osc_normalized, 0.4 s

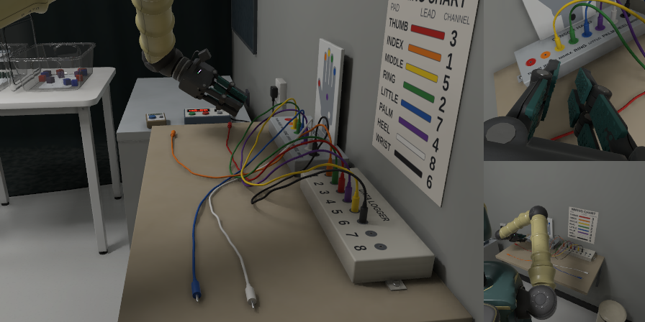R 881 51 901, 60 -63 -49, -79 -41 -45, 23. Base. Camera 242 -920 1219, 52 76 -38, 83 -56 0

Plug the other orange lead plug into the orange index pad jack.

[-0.231, 0.181, -0.014, 0.421, 0.129, -0.157, 0.58, 0.000, 0.000, 0.000]
